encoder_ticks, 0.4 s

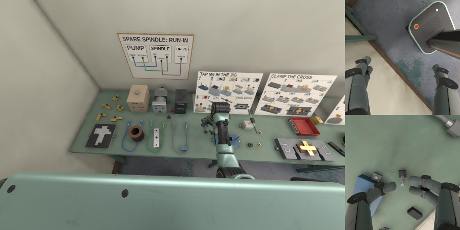R joints 9 -2 93 -2 -103 -30, 465 -225 904, -1 0 -100, 86 51 -1, 23, tips 0 -20 129, 12 19 130, -12 20 131. L joints -58 32 123 18 -62 69, 109 331 832, 0 0 -100, -64 -77 0, 126, tips 0 75 145, 12 -74 147, -12 -74 147. Torso joints 861. Base. Camera 121 3 1609, 54 2 -84, 3 -100 0
2154,2026,3109,2026,878,1702,23,0,-20,129,12,19,130,-12,20,131,1387,2409,3443,2258,1346,2831,126,0,75,145,12,-74,147,-12,-74,147,861,0,0,2048

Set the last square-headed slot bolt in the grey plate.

2151,2027,3093,2028,897,1702,23,0,-21,129,12,19,130,-12,20,131,1387,2409,3443,2258,1346,2831,126,0,75,145,12,-74,147,-12,-74,147,861,0,0,2048
